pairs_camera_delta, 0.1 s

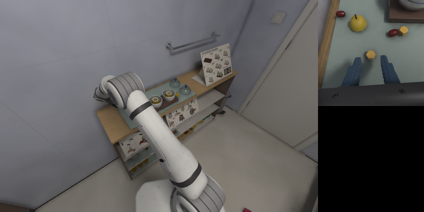R -222 -12 884, 46 24 86, 70 50 -51, 34. Camera 1472, 0 -72 -70

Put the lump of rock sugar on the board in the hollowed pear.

position x=+13 y=+2 z=+20 rotation rx=+0.0 ry=+0.4 rz=+0.3
